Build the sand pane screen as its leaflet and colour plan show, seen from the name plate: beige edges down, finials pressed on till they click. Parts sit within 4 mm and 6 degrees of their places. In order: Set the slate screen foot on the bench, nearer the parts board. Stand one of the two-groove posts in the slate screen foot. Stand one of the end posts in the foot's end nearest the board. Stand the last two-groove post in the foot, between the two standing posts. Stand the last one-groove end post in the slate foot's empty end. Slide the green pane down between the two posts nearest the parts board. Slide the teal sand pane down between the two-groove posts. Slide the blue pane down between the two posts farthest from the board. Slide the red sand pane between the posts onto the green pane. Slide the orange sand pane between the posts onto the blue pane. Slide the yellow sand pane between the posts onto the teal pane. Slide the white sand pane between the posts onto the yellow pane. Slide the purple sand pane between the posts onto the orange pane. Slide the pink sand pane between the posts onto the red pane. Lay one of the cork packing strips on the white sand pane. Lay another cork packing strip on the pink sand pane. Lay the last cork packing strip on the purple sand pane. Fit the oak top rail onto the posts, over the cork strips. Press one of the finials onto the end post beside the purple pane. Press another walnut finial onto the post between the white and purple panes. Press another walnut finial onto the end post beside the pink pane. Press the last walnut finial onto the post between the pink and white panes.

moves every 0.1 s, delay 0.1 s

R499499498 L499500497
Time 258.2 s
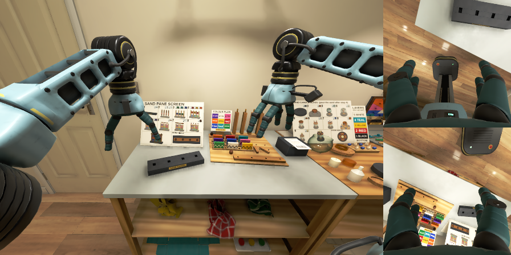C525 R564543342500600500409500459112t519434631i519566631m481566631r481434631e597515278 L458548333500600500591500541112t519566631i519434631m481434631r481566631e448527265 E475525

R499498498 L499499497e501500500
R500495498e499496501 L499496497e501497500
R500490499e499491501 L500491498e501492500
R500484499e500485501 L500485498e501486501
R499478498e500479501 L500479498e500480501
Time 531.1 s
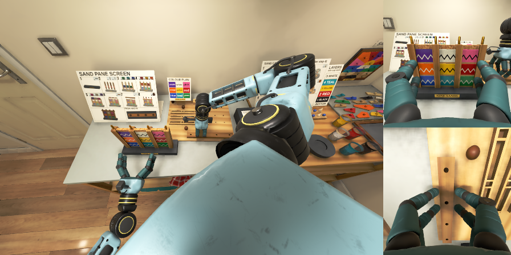C555 R513652346500600500502500600028t518478631i519522631m481522631r481478631e577555334 L445627299502491600600500498110t519563631i519437631m481437631r481563631e417604178 E451555

hold
hold
R500499498
R499499498
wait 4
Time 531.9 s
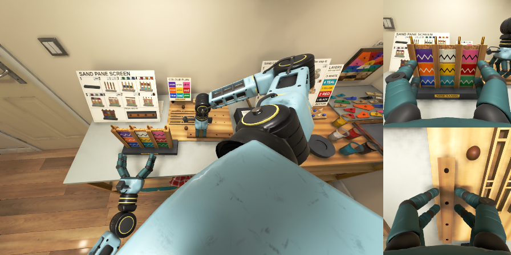C555 R513652346500600500502500600028t518478631i519522631m481522631r481478631e576555334 L445627299502491600600500498110t519563631i519437631m481437631r481563631e418604178 E451555

R500504498t500491500i500509500m500509500r500491500
R499508498
R499513497501500500500
R499515498m500504500
R500514499
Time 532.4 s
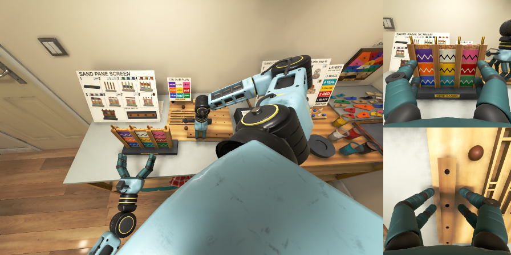C555 R513655346500600500502500600045t518469631i519530631m481530631r481470631e576557334 L445627299501491600600500499110t519563631i519437631m481437631r481563631e417604178 E451555

R500511499
hold
hold
hold
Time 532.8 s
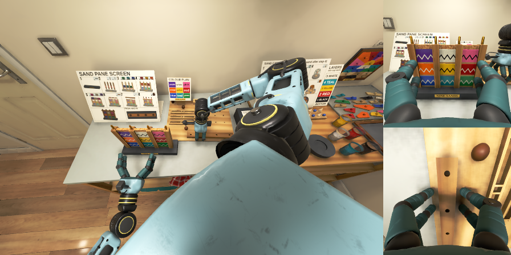C555 R513658346500600500502500600046t518469631i519531631m481531631r481469631e574559335 L445627299502491600600500499110t519563631i519437631m481437631r481563631e418604178 E451555

hold
Rt500505500i500494500m500494500r500505500
Rt500512500i500488500m500488500r500511500
Rt500509500i500492500m500492500r500508500
Rt500506499i500489498m500490498r500511498
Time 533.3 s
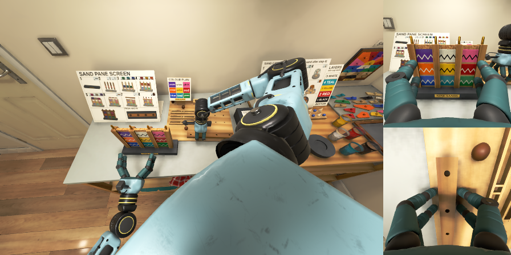C555 R513658346500600500502500600032t518476631i519524631m481524631r481475631e574559335 L445627299502491600600500499110t519563631i519437631m481437631r481563631e418604178 E451555

Rt500514495i500477491m500477492r500523492
Rt500523490i500464482m500465482r500534483
R500498499t500524489i500464480m500464481r500536481
R500492499
R499484499
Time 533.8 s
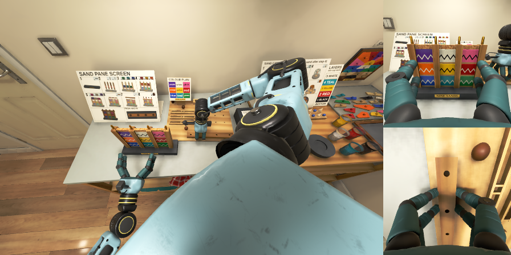C555 R513658346500600500502500600025t518479630i519521631m481521630r481479630e574559335 L445627299502491600600500499110t519563631i519437631m481437631r481563631e418604178 E451555

R494476501
R485471503
R470469508
R455468512
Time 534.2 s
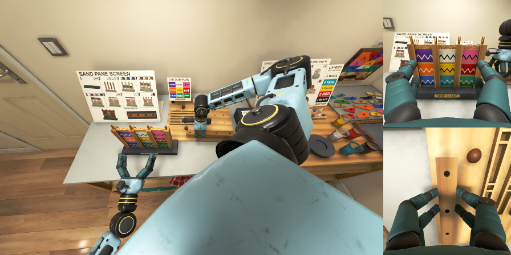C555 R511652346500600501502499600025t518479630i519521630m481521630r481479630e575557334 L445627299502491600600500498110t519563631i519437631m481437631r481563631e417604178 E451555

R442467517
R435464519e456519519
R432459520
R433453519
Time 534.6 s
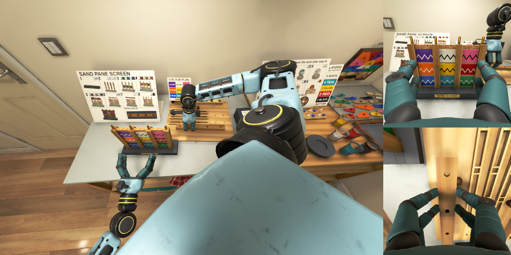C555 R496642352500600500502500600025t518479630i519521630m481521630r481479630e567562338 L445627299501492600600500499110t519563631i519437631m481437631r481563631e418604178 E451555

R436447516
R439442511
R443438501
R446436490
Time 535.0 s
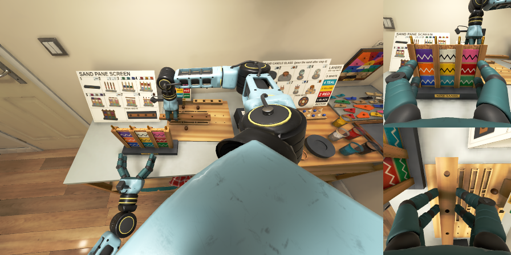C555 R475627358500600500502500600025t518479630i519521630m481521630r481479630e550565344 L445627299501492600600500499110t519563631i519437631m481437631r481563631e418604178 E451555

R449438476
R451442465
R449454455
R446468449
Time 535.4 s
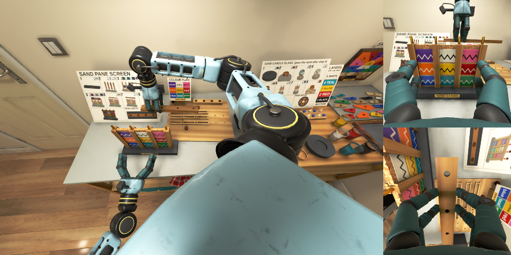C555 R458608353500600500502500600025t518479630i519521630m481521630r481479630e534562346 L445627299501491600600500499110t519563631i519437631m481437631r481563631e418604177 E451555

R446484447
R449497449
R458503457
R467505466
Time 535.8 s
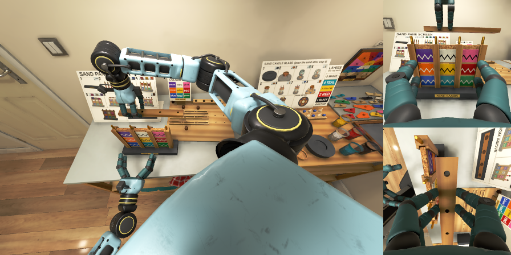C555 R442601338501600500502500600025t518479630i519521630m481521630r481479630e516561343 L445627299501491600600500499110t519563631i519437631m481437631r481563631e418604178 E451555

R477504476
R485503483
R491502489
R495501493
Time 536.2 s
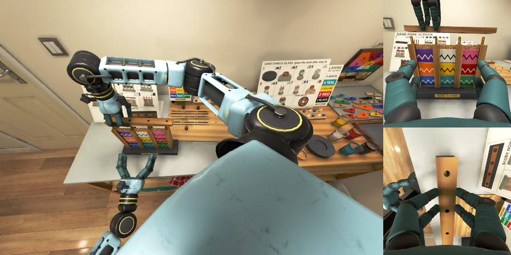C555 R432602329500600501502499600025t518479630i519521630m481521630r481479630e507561339 L445627299501491600600500499110t519563631i519437631m481437631r481563631e418604178 E451555

Rt500522491m500465480
hold
hold
hold
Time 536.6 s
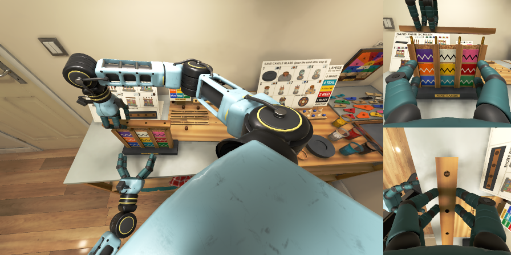C555 R431603327500600500501500600025t518479630i519521630m481521630r481479630e505561338 L445627299501491600600500498110t519563631i519437631m481437631r481563631e418604178 E451555

hold
hold
hold
R502500500
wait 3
R501499499
hold
hold
R501501499500499499500
R500504500499499498500
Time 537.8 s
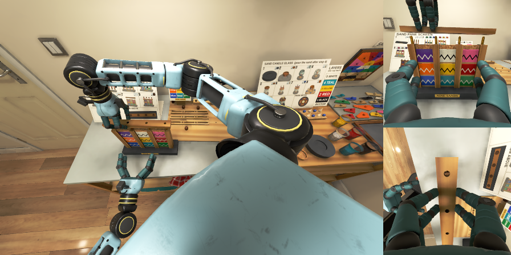C555 R431603327500600500501500600025t518479630i519521630m481521630r481479630e506562338 L445627299502491600600500498110t519563631i519437631m481437631r481563631e418604178 E451555

hold
R501503499
R501503499
R501504499
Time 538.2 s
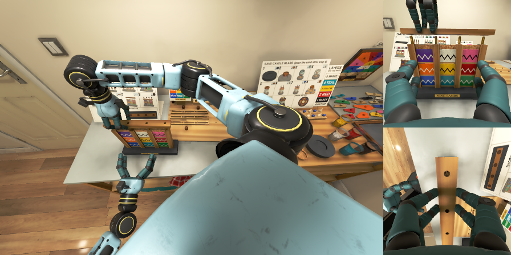C555 R431604327502600500501500600025t518479630i519521630m481521630r481479630e505562338 L445627299501491600600500499110t519563631i519437631m481437631r481563631e418604178 E451555

R501505499
R501506499
R501507499
R501507500
